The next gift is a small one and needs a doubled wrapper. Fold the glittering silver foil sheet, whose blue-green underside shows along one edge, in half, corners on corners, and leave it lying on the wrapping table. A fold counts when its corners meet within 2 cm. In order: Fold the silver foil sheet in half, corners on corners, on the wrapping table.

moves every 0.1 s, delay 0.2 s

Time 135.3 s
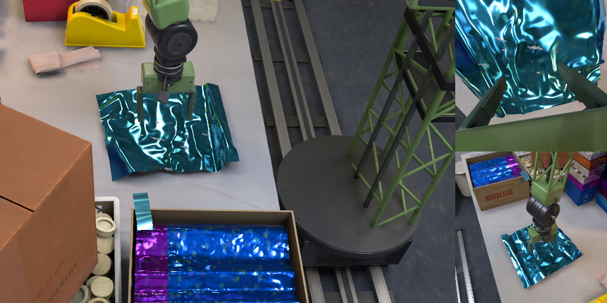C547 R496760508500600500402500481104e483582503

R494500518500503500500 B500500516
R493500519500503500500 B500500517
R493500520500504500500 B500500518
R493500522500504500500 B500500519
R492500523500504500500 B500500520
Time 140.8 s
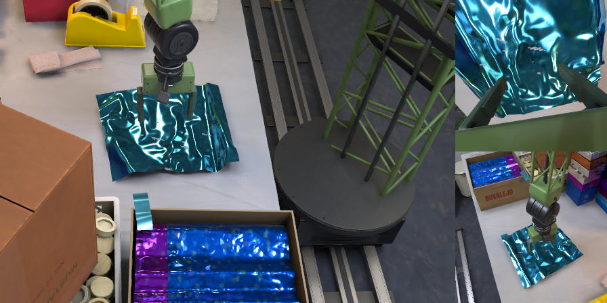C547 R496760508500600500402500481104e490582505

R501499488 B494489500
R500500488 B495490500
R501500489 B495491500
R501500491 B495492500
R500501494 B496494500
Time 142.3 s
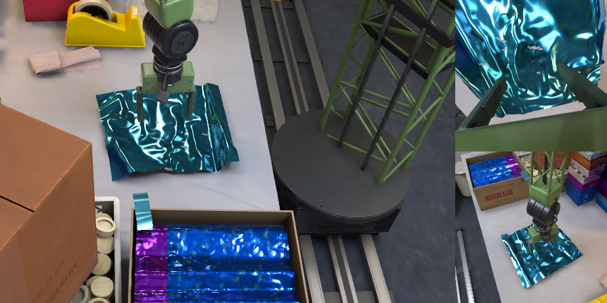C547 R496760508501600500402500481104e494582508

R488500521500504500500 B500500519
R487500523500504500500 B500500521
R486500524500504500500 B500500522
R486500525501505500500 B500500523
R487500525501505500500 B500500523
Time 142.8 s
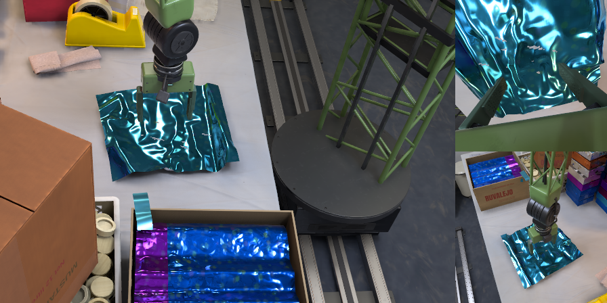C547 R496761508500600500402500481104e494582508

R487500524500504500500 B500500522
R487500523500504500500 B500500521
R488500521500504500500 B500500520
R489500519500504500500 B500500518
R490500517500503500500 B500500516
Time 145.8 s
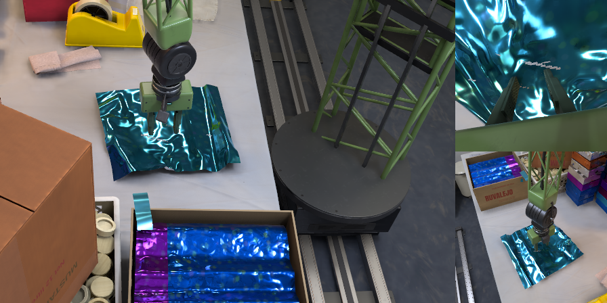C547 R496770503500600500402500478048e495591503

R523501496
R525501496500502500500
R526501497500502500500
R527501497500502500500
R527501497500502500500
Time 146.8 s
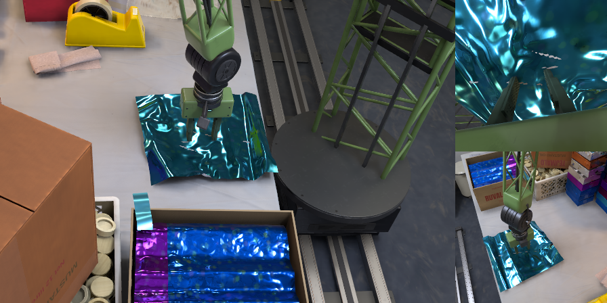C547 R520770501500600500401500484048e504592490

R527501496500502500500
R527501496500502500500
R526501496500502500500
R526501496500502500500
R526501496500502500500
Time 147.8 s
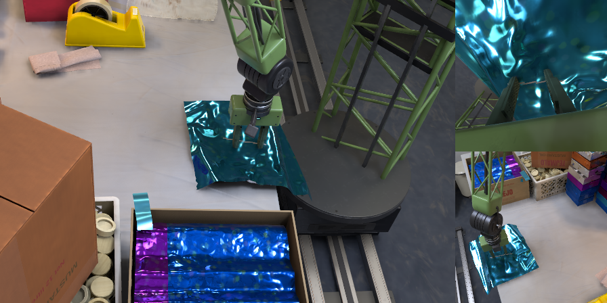C547 R546770498500600500400500491048e519597471

hold
hold
hold
hold
hold
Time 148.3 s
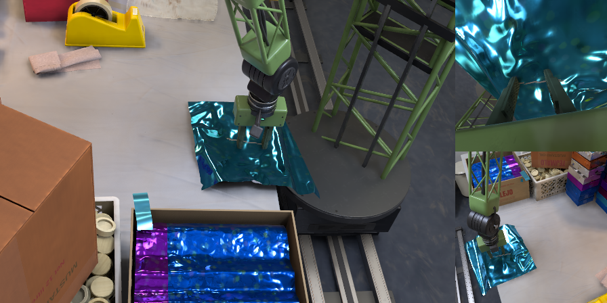C547 R548770498500600500400500491048e521598470

hold
hold
hold
R506501500
R512501501500501500500
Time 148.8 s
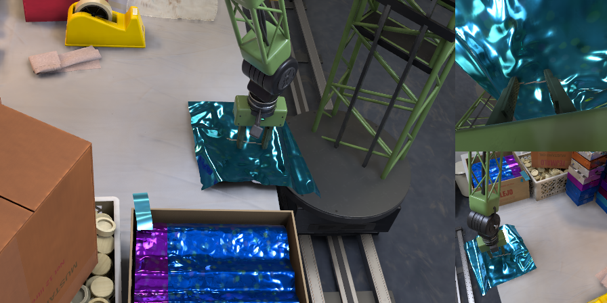C547 R548770498500600500400500491048e521598470

R515501501
R515501500
R512502500500500503500
R507503500499500507500
R503504500499500511500
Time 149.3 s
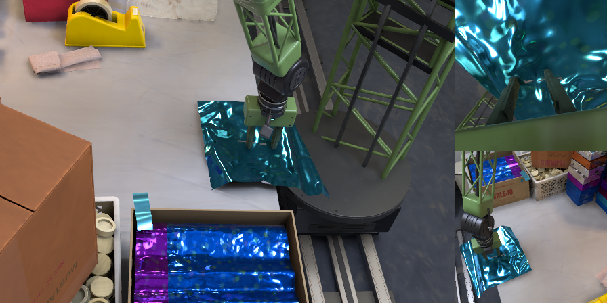C547 R555770499498600500400498492048e526600464

R500504501500500513500
R499504500500500513500
R498504500499500513500
R498504500499500513500
R498504500500500513500
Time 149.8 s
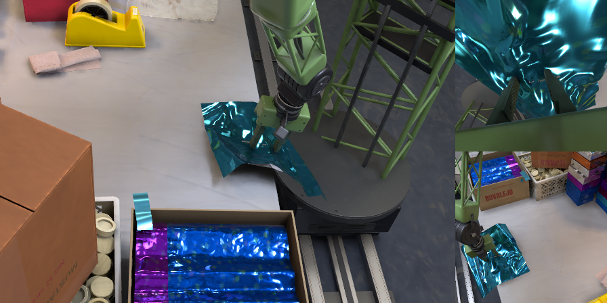C547 R555771499478598498403478492048e534607457

R498504500500500514500
R498504500500500514500
R498504500499500513500
R497503500499500513500
R497503500500500512500
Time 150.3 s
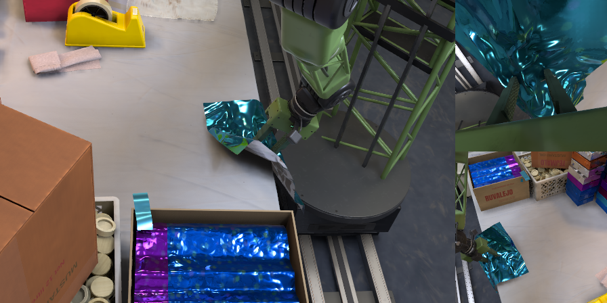C547 R554772499455589497411455493048e548619446

R498503500500500511500
R498503500500500507500
hold
hold
hold
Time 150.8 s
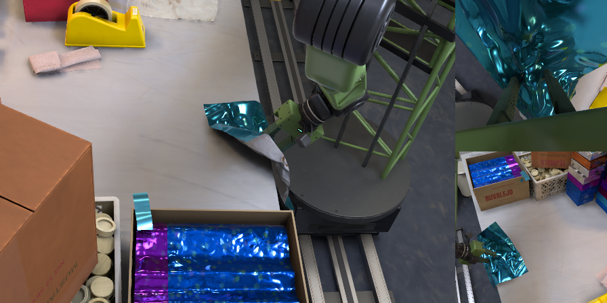C547 R554772499441580495420440494047e559629440

hold
hold
hold
hold
hold
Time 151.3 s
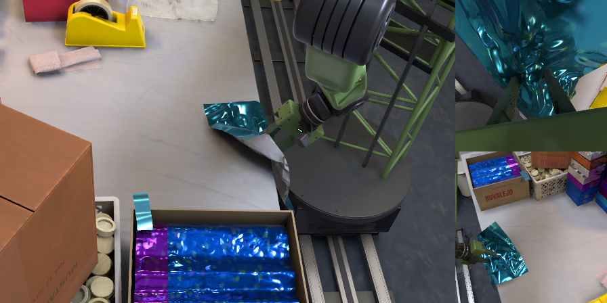C547 R554772499441580495420440494047e559629440

hold
hold
R498502500
R499500500
R501497500
R503494500
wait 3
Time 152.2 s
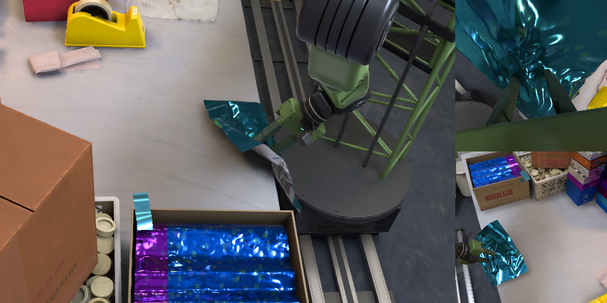C547 R554770499440580495420440493048e560628439

hold
hold
R500500500
hold
hold
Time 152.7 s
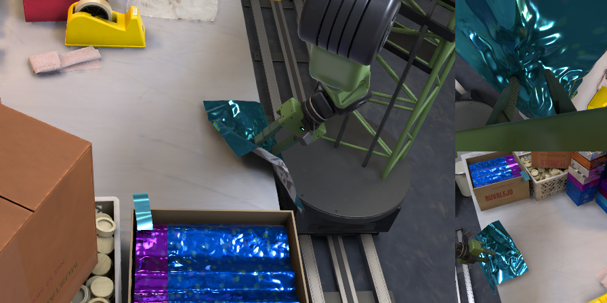C547 R554770499440580495420440493048e561628439

hold
hold
hold
hold
hold
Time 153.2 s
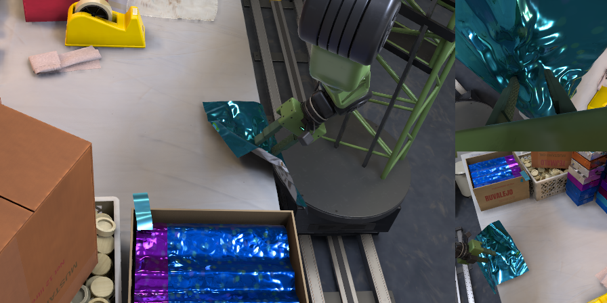C547 R554770499440580495420440493048e561628439

hold
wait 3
R501497500500500496500
R502494500500500491500
R501493500500500489500
R502494500500500490500
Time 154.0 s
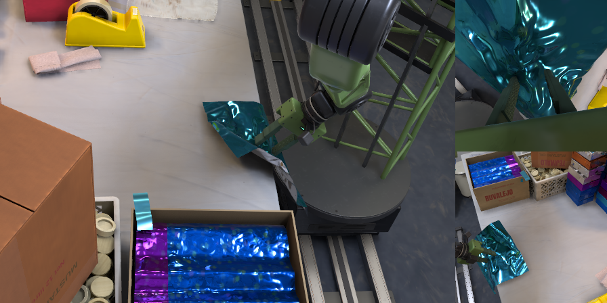C547 R555770499443582496418443493048e557623441

R501497500500500494500
hold
R500500500
hold
hold
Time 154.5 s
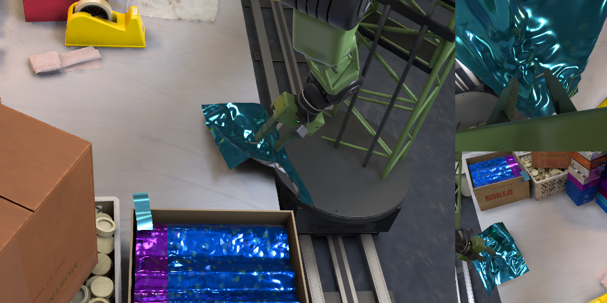C547 R555768499453588496412453493048e552617444

hold
hold
hold
hold
R504494497500500500512
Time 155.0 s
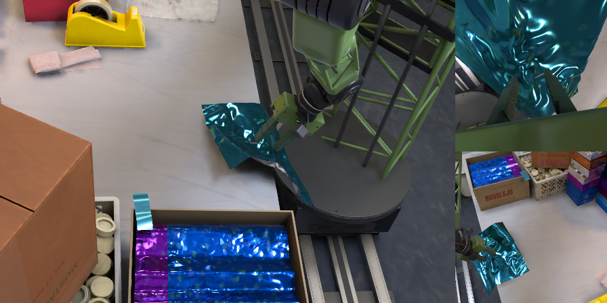C547 R555767499453588496412453493048e552617444

R509488494
R513482488
R513480482
R511481476
R508485471
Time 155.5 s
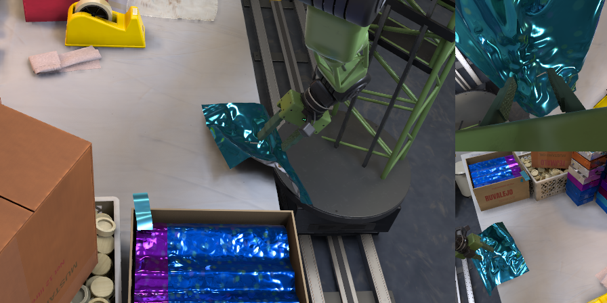C547 R559763496453588496412453493060e558612441

R504496471
R500507473
R495516481
R493520488
R493519493
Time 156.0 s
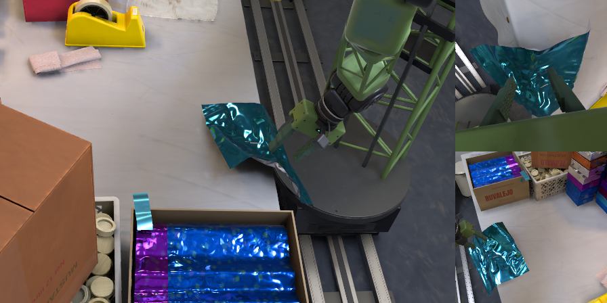C547 R562759481453588496412453493060e572601436

R494515495
R495511496
R495511497
R495511497
R495510498
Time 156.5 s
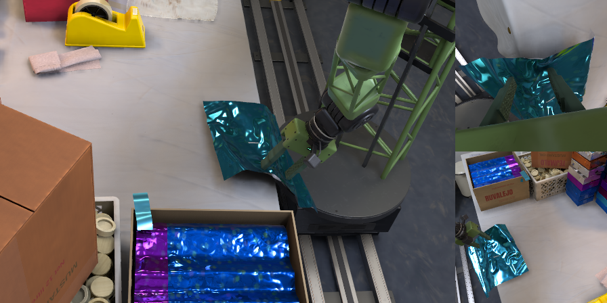C547 R559767478453588496412453493060e570606436

hold
R499502500
hold
hold
hold
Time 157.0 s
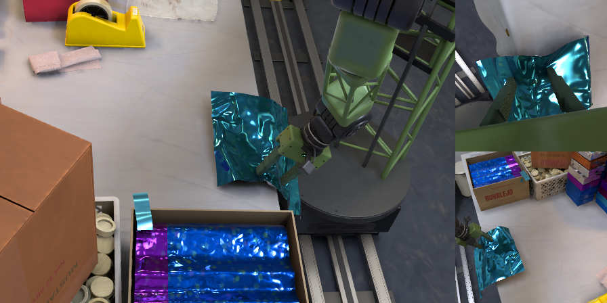C547 R558771477453588496412453493060e568610436

hold
hold
hold
hold
hold
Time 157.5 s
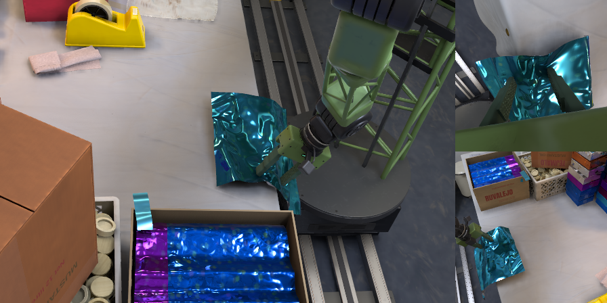C547 R557771477453588496412453493060e568610436

hold
hold
hold
hold
hold
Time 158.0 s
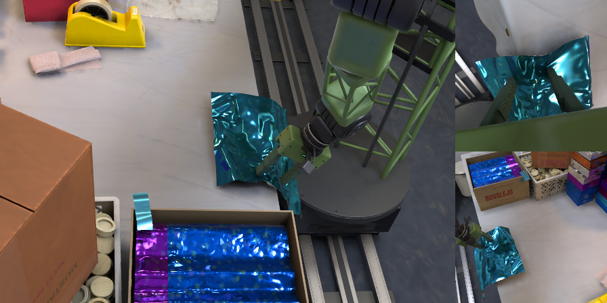C547 R557771477453588496412453493060e568610436

hold
R500499500
R499497500500499497500
R498495500500497495500
R498495501500497493500
R500495500501499492500
R501494500501500492500
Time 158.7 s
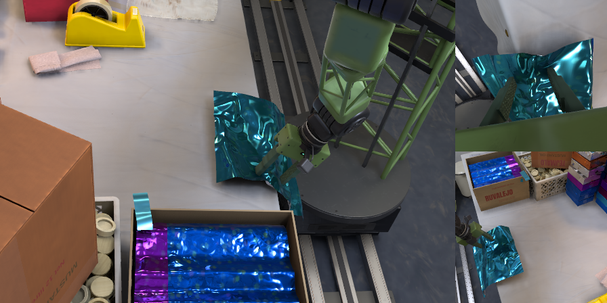C547 R557770477456590495411456492060e565607438

R501493499501500493500
R501496500
hold
hold
hold
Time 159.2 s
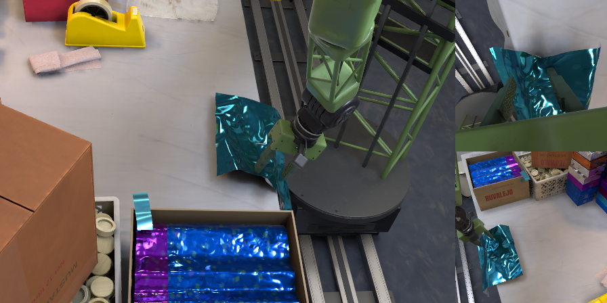C547 R557767477467594497406467490060e559600442

hold
hold
hold
hold
hold
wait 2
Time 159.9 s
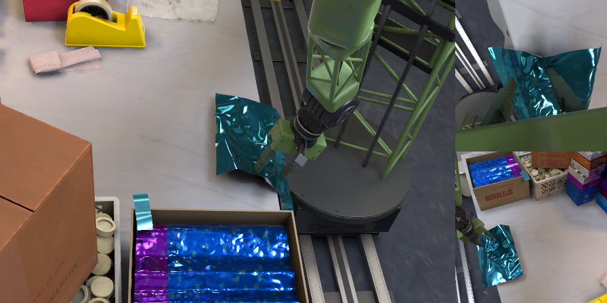C547 R557767477467594497406467490060e558600442

R501504500499500502500
R502508500499500504500
R502511500500499505500
R501510500500499506500
R500506500500497504500
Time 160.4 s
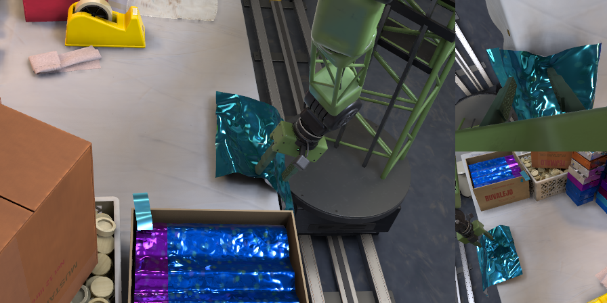C547 R558770477463593496408463490060e561605440

R499503500500495502500
R498501501500494500500
R498501502500494500500
R497500502499494500500
R496500502500495500500
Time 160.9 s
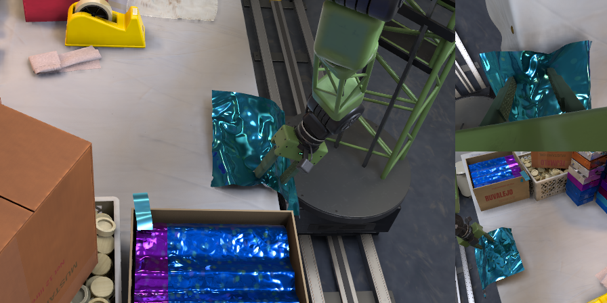C547 R557772477460591493410459483060e562608439

R498500501500497500500
hold
R500500500
hold
hold
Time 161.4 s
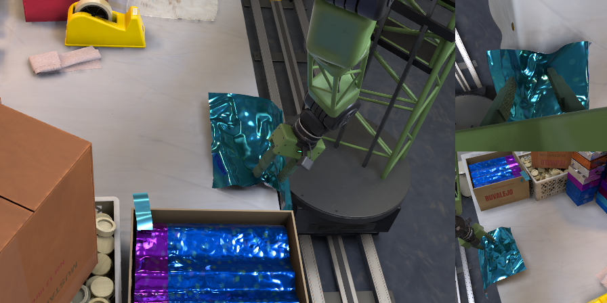C547 R556772478460591490412459478060e559609441

hold
hold
hold
hold
hold
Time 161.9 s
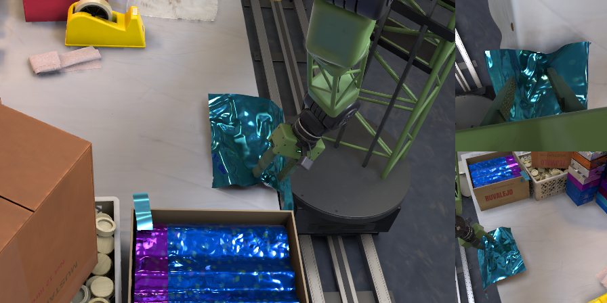C547 R556772478460591490411459478060e559609441

hold
hold
hold
R499496500
R498492500500501499500
R498489502500503498500
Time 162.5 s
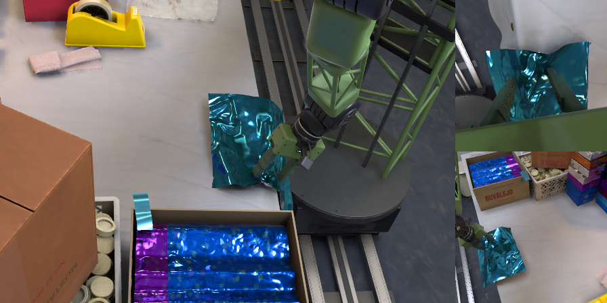C547 R556772478460591490411459478060e559609441

R499490503501504497500
R500491503501504497500
R501492502501503497500
R501495501
hold
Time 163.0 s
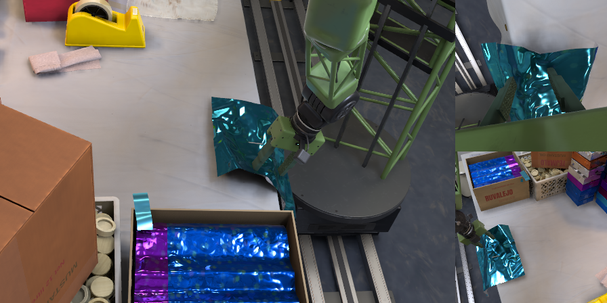C547 R556766479464593493409463483060e557601443

hold
R500500500
hold
hold
hold
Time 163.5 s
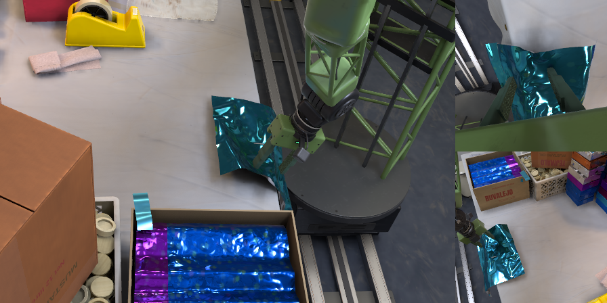C547 R556766479465593493408464483060e556600443

hold
hold
hold
hold
R500500507499502501500
R500499514499504502500
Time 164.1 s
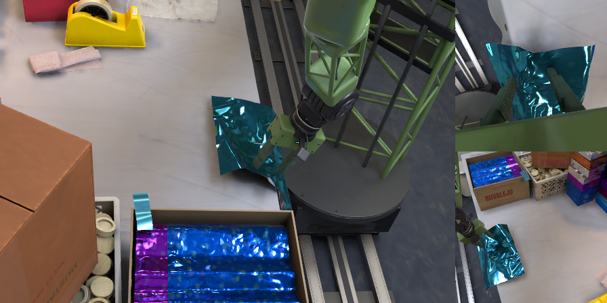C547 R556766479465593493408464483060e556600443

R500499518500505502500
R500500520500505503500
R500501521500505503500
R500501521500504502500
R499500521500503501500
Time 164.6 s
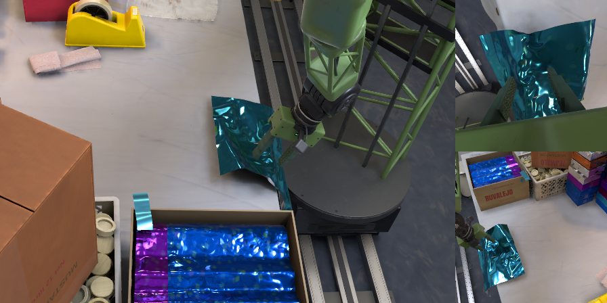C547 R555765486461592495409461490060e555604444

R499501521500503501500
R500502518500503502500
R500502513500502502500
R500501507
R500500503
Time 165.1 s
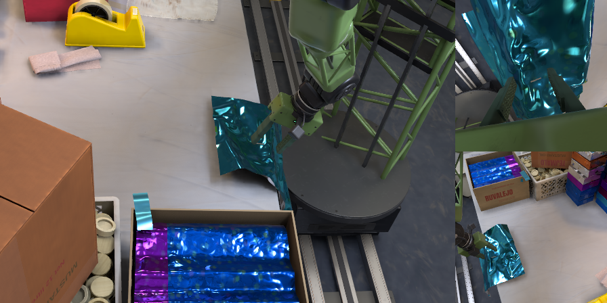C547 R555766497458591497409458496060e550611446

hold
hold
R503497495499501500540
R506494489499502501540
R507497486498503502540
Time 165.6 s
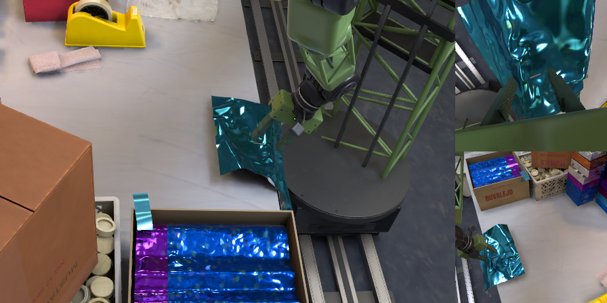C547 R555766498457590498410457496060e549612446

R505502487497503502532
R501510492
R498515496499500502500
R497515499500500502500
R498512500
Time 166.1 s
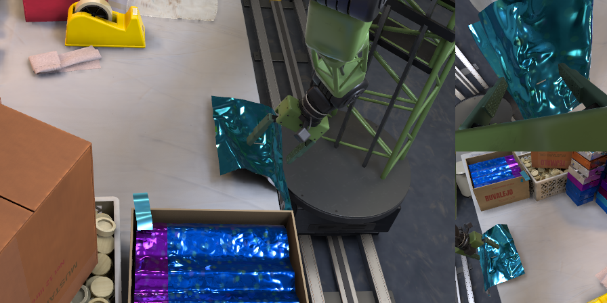C547 R558766493455589496411455502103e557612442

R498508499500500501500
R497507499
R499505500
hold
R500500500
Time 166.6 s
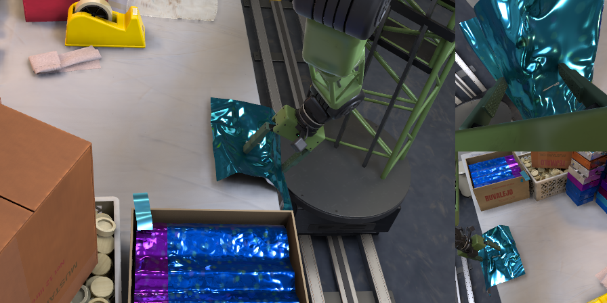C547 R556773492453588496412453501103e557618441

hold
hold
hold
hold
hold
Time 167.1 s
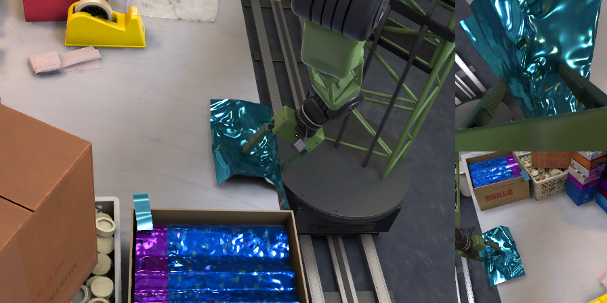C547 R556773492453588496412453502103e557619441

hold
hold
hold
hold
hold
